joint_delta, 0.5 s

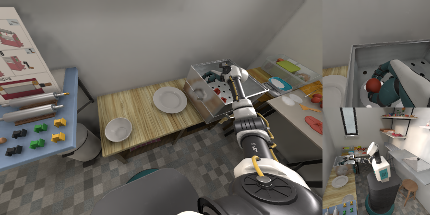R joints 43 52 66 67 -60 18, 609 -572 734, 27 48 -84, 87 -50 -1, 31, tips 15 21 125, 24 67 126, 7 68 126, -10 40 65, -22 39 58. Torso joints 157. Base. Head -22 42. Camera 184 -37 1229, 51 -28 -82, -36 -93 9

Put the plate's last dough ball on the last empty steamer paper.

R500478461499525462497t500502499i500499500m500499500r500500500l500500500 B500500500 E500500
